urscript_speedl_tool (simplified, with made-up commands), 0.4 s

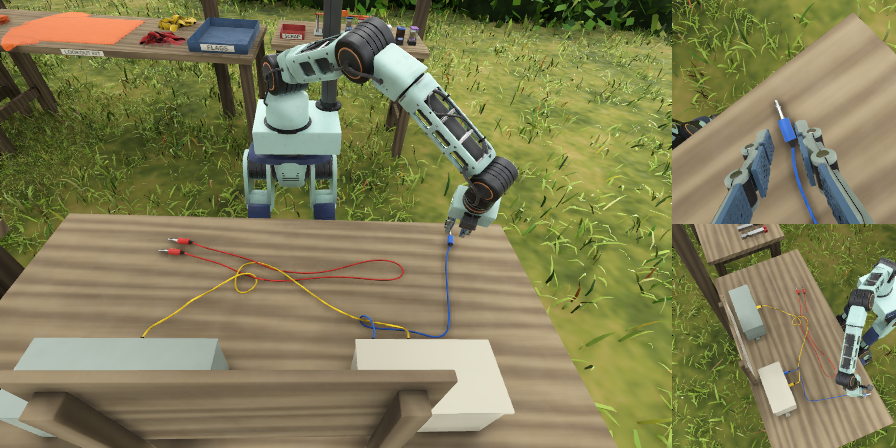R 369 623 613, 15 91 40, 93 1 -37, 27. Base. Camera 697, 4 71 70, 100 -6 0

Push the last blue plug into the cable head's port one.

speedl(in_tool([0.007, 0.003, 0.009, 0.04, 0.00, -0.12]), a=5)
rq_move(204)
set_base([0.000, 0.000, 0.000])
